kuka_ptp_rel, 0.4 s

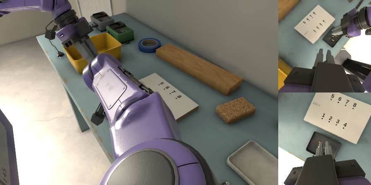R joints 118 22 70 113 73 64 -145, 454 49 882, 33 29 -90, 65 -76 0, 9. L joints 147 76 56 130 -41 -79 20, 418 188 991, 29 -44 -85, -81 -58 2, 14. Torso joints 620. Camera 282 -367 1332, 35 66 -66, 87 -50 -4

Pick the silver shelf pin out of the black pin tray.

R: PTP_REL {A1 -0.74, A2 -0.75, A3 -0.70, A4 -0.18, A5 -1.12, A6 -0.78, A7 1.26}
R: GRIP(9.5)
L: PTP_REL {A1 -0.19, A2 0.31, A3 0.03, A4 0.86, A5 -0.32, A6 1.48, A7 -1.92}
